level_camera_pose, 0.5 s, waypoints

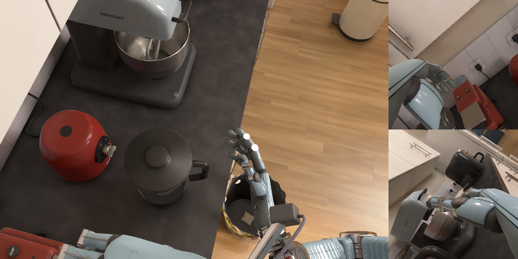R 88 784 275, -96 -16 22, 22 0 98, 69, tips 77 103 97, 28 189 106, 6 187 123, -15 172 119, -34 148 102. L -64 486 41, 0 100 0, 97 0 -25, 108, tips 16 -23 126, 25 -155 127, 6 -155 127, -11 -156 122, -28 -156 103. Camera 1847, 2 90 43, 100 -2 0
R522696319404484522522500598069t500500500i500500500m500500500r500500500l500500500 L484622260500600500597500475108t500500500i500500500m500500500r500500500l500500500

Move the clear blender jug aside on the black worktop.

R522696319404485521522500598037t488533467i498476508m499501493r497516487l491517486
